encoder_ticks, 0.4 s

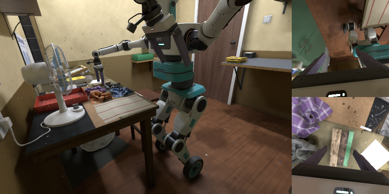R joints 65 80 -75 72 89 -80 -15, 408 -610 787, 0 0 -100, 10 -99 0, 110. L joints 138 52 -129 96 136 -115 39, 319 320 1050, -52 0 -85, 0 -100 0, 128. Torso joints 297. Base. Camera 714 744 1134, -47 -79 -38, -84 53 -6
2792,2959,1199,2864,3056,1137,1881,110,3618,2637,585,3142,3600,740,2488,128,297,0,0,2048

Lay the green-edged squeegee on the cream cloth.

2769,2951,1192,2854,3061,1169,1879,110,3618,2637,585,3142,3600,740,2488,128,297,0,0,2048
